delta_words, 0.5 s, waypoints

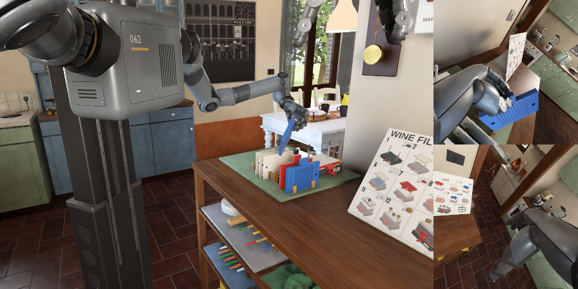R 173 -22 401, 0 100 0, 90 0 -43, 96, tips 17 -13 122, 29 106 123, 6 107 125, -18 107 121. L 293 255 1071, -45 42 -79, -89 -23 39, 6, tips 17 -38 123, 25 -60 125, 6 -60 124, -13 -55 121. Base. Camera 499, -1 30 95, 100 3 0

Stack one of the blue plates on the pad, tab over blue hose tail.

R right 0 L right 42 down 13 away 45 tipnear 13 ccw 25 tipleft 25 close 6t505468484i498521491m500510495r500505498 B500500500
